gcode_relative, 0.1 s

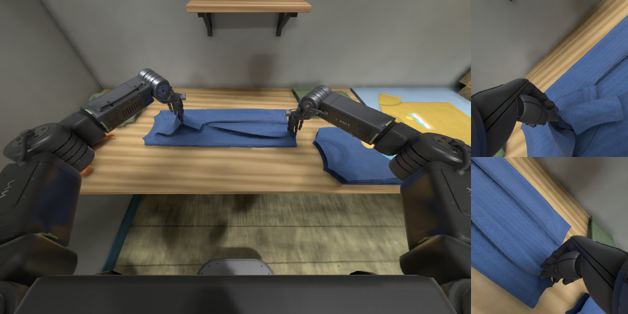R 637 -240 55, -17 0 -99, 99 1 -17, 0, tips 12 35 106, 18 45 106, 3 43 105, -11 38 102, -23 40 92. L 698 238 103, -1 0 -100, -100 0 1, 0, tips 13 -34 106, 18 -44 106, 4 -43 106, -10 -39 102, -23 -40 92. Base. Head 0 52. Camera 130 0 525, 61 0 -79, 0 -100 0

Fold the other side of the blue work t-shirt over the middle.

T1 G91 G1 X1.9 Y0.1 Z-5.2 A-0.2 B0.4 C0.0 S0.0
T2 G91 G1 X5.7 Y-0.1 Z-13.1
